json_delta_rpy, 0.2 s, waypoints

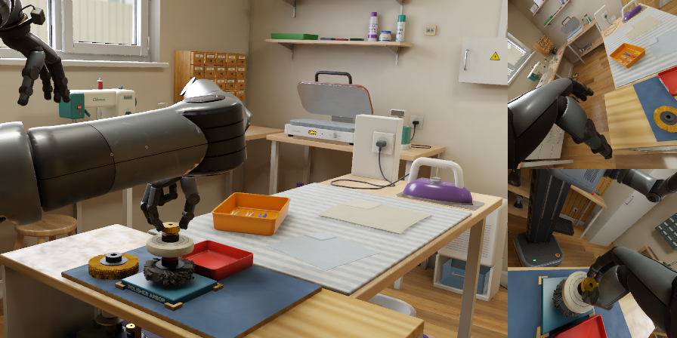R 580 -229 982, 0 1 -100, -52 86 0, 28, tips 17 24 123, 25 68 125, 6 69 125, -14 42 57. L 616 74 1192, 0 0 -100, -100 0 0, 96, tips 17 13 122, 29 -106 123, 6 -107 125, -18 -107 121. Camera -351 -669 1291, 94 29 -19, 30 -95 4

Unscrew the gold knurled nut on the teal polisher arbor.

{"right": {"position": {"x": -0.1, "y": 0.2, "z": 1.8}, "rotation": {"roll": 0.0, "pitch": 0.7, "yaw": 14.5}, "grip": 0.27, "thumb": {"thumb_x": 0.0, "thumb_y": -1.0, "thumb_z": 0.0}, "index": {"index_x": 0.0, "index_y": 1.0, "index_z": 0.0}, "middle": {"middle_x": 0.0, "middle_y": 1.0, "middle_z": 0.0}, "ring": {"ring_x": 0.0, "ring_y": -1.0, "ring_z": 0.0}}, "left": {"position": {"x": -0.3, "y": 0.3, "z": 0.1}}}
